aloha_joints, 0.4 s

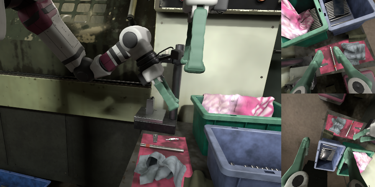R joints 86 -5 33 -164 112 -151, 533 52 294, 0 0 -100, 0 100 0, 100. L joints 21 26 108 -156 92 12, 513 225 159, 58 -2 -82, -4 -100 0, 30. Torso joints 673. Camera 494 -313 328, -13 95 -27, 99 15 5
[0.369, 0.455, 1.893, -2.727, 1.605, 0.206, 0.30, 1.504, -0.084, 0.576, -2.869, 1.956, -2.640, 1.00, 0.673]

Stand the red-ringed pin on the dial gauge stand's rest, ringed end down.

[0.378, 0.465, 1.902, -2.716, 1.620, 0.215, 0.30, 1.518, -0.080, 0.563, -2.862, 1.958, -2.640, 1.00, 0.630]
